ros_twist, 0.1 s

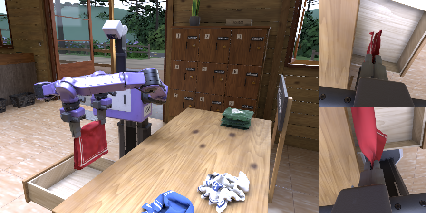R 327 35 1007, 2 0 -100, -5 -100 0, 3. L 506 23 1007, -9 1 -100, -5 -100 -1, 5. Base. Camera 1234 663 1414, -90 -32 -29, -34 94 2

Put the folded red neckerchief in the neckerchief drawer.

right_twist: {linear: {x: 0.000, y: 0.000, z: 0.000}, angular: {x: 0.00, y: 0.00, z: 0.00}}
right_gripper: {position: 0.000}
left_twist: {linear: {x: 0.000, y: 0.000, z: 0.000}, angular: {x: 0.00, y: 0.00, z: 0.00}}
left_gripper: {position: 0.006}
cmd_vel: {linear: {x: 0.012, y: 0.000}, angular: {z: -0.44}}
